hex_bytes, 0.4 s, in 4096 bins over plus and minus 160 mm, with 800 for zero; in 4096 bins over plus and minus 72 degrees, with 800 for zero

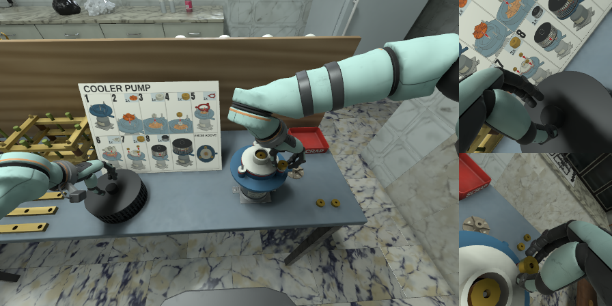R 138 375 289, 0 100 1, 100 0 0, 24, tips 13 21 104, 20 57 105, 5 58 105. L -340 453 274, 1 100 0, -12 0 -99, 36, tips 13 -15 105, 20 -63 106, 5 -63 105. Base. Head -2 41. Camera 552, 1 76 65, 100 -1 0

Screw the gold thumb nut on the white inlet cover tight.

7FC7FD7FF7FD7FD684CAF80383E7F67F47DF8018007E58018047FF7FF8008008008E6800800800800800800800800800800800800800800
